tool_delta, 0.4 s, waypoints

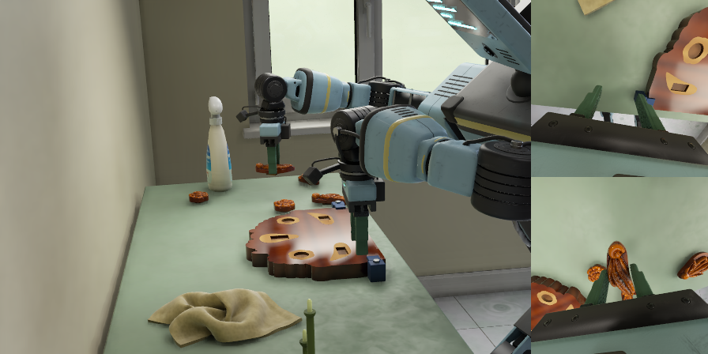R 0 470 1795, 0 100 0, 18 0 98, 38. L 147 460 1203, 1 100 1, 0 -1 100, 60. Base. Camera 568, -1 27 96, 100 5 0

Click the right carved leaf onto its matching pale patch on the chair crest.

R458443495501499434490 L500500500 B500500500
